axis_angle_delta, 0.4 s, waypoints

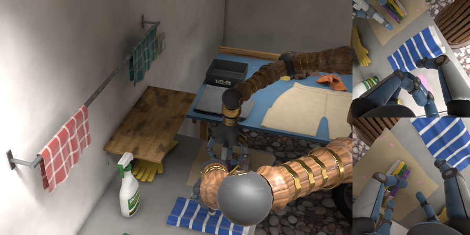R 524 -106 1016, 0 16 -99, 100 4 0, 39, tips 0 -26 167, 94 0 185, 0 33 175, -93 0 185. L 509 168 1067, 9 -42 -90, -98 -20 -1, 38, tips 0 30 175, -27 0 110, 0 -27 179, 12 0 139. Base. Camera 279 1205 2206, 27 -76 -59, -95 -32 -1

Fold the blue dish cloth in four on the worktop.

right position: 0.1 5.9 0.2; rotation: 0.93 0.06 -0.37 6.3; gripper: 5.0; thumb: 0.0 -0.7 0.9; index: -2.4 0.0 0.3; middle: 0.0 0.4 0.4; ring: 2.1 0.0 0.2
left position: 1.1 0.3 -2.9; rotation: 0.43 0.11 -0.89 4.8; gripper: 3.8; thumb: 0.0 0.0 0.0; index: 0.1 0.0 0.4; middle: 0.0 0.0 0.0; ring: 0.5 0.0 -1.1
base: 0.0 0.0 0.0
